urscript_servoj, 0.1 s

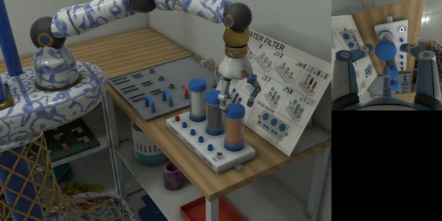R joints 24 69 -67 54 60 85 145, 465 -460 190, 0 0 -100, -79 61 0, 71, tips 0 -43 147, 38 21 147, -37 22 146. Torso joints 584. Base. Camera -135 -1278 782, 36 77 -52, 89 -45 -6
servoj([0.4179, 1.2046, -1.1722, 0.9507, 1.0439, 1.4841, 2.5264])
rq_move(128)
set_thumb([0.000, -0.043, 0.147])
set_index([0.038, 0.021, 0.147])
set_middle([-0.037, 0.022, 0.146])
set_torso([0.584])
set_base([0.000, 0.000, 0.0000])

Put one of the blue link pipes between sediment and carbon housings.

servoj([0.3377, 1.1431, -1.1763, 1.0879, 1.0093, 1.4539, 2.3697])
rq_move(166)
set_thumb([0.000, -0.031, 0.147])
set_index([0.027, 0.015, 0.147])
set_middle([-0.027, 0.015, 0.146])
